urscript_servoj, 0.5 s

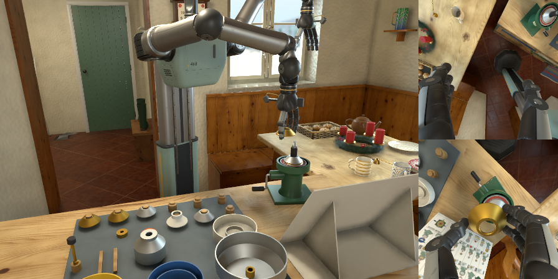R joints 104 -3 -114 70 -71 21 55, 572 46 276, 0 1 -100, -33 94 1, 69, tips 0 -45 145, 23 34 147, 0 42 147, -23 34 146. L joints 9 141 6 115 -78 52 -151, 364 431 566, 0 0 -100, 0 -100 0, 126, tips 0 76 145, 23 -74 147, 0 -74 147, -23 -74 147. Torso joints 922. Base. Camera 1230 -857 607, -74 60 -31, 63 77 -2
servoj([1.8082, -0.0461, -1.9844, 1.2303, -1.2306, 0.3683, 0.9571]) # right
rq_move(115) # right
set_thumb([0.000, -0.045, 0.145]) # right
set_index([0.023, 0.034, 0.147]) # right
set_middle([0.000, 0.042, 0.147]) # right
set_ring([-0.023, 0.034, 0.146]) # right
servoj([0.1549, 2.4527, 0.1070, 2.0085, -1.3691, 0.9001, -2.6289]) # left
rq_move(0) # left
set_thumb([0.000, 0.076, 0.145]) # left
set_index([0.023, -0.074, 0.147]) # left
set_middle([0.000, -0.074, 0.147]) # left
set_ring([-0.023, -0.074, 0.147]) # left
set_torso([0.922])
set_base([0.000, 0.000, 0.0000])

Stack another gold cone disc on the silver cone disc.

servoj([1.6887, -0.2085, -2.0600, 0.9562, -1.1786, 0.3892, 0.8916]) # right
rq_move(144) # right
set_thumb([0.000, -0.041, 0.145]) # right
set_index([0.023, 0.031, 0.146]) # right
set_middle([0.000, 0.040, 0.146]) # right
set_ring([-0.023, 0.032, 0.146]) # right
servoj([0.1549, 2.4573, 0.1116, 2.0070, -1.3712, 0.9066, -2.6289]) # left
set_torso([0.920])
set_base([0.000, 0.000, 0.0002])
